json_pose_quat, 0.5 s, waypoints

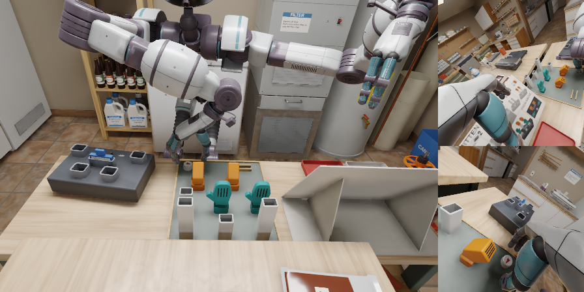R 617 98 56, 0 1 -100, 21 -98 -1, 68, tips 21 14 153, 34 102 154, 9 103 155. L 621 574 354, 1 0 -100, -91 42 0, 119, tips 22 14 152, 30 -130 154, 6 -130 154. Base. Camera 1287 248 608, -80 -7 -59, -12 99 5
{"right": {"position": [0.617, 0.098, 0.056], "rotation": [0.003, -0.994, -0.106, 0.002], "gripper": 0.068, "thumb": [0.021, 0.014, 0.153], "index": [0.034, 0.102, 0.154], "middle": [0.009, 0.103, 0.155]}, "left": {"position": [0.621, 0.574, 0.354], "rotation": [0.004, -0.540, 0.842, -0.001], "gripper": 0.119, "thumb": [0.022, 0.014, 0.152], "index": [0.030, -0.130, 0.154], "middle": [0.006, -0.130, 0.154]}, "base": [0.000, 0.000, 0.000]}

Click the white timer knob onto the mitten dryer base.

{"right": {"position": [0.616, 0.091, 0.050], "rotation": [0.003, -0.994, -0.108, 0.002], "gripper": 0.055, "thumb": [0.021, 0.023, 0.153], "index": [0.034, 0.095, 0.154], "middle": [0.009, 0.096, 0.155]}, "left": {"position": [0.621, 0.573, 0.354]}}
